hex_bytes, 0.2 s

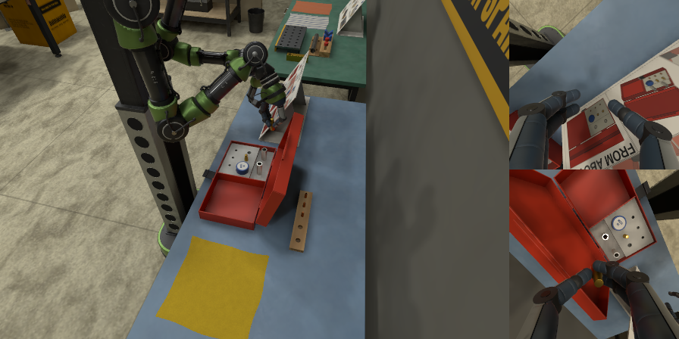R 62 648 815, 3 100 0, -73 2 68, 4, tips 0 -11 145, 12 7 146, -12 14 147. L 21 829 1212, 0 100 0, 84 0 54, 40, tips 0 29 145, 12 -28 147, -12 -28 147. Base. Camera 947, 0 74 68, 100 0 0

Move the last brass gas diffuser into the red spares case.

79A9629CF7D281F633FFF800800800800800800800800800800800800800800800AF4800800800800800800800800800800800800
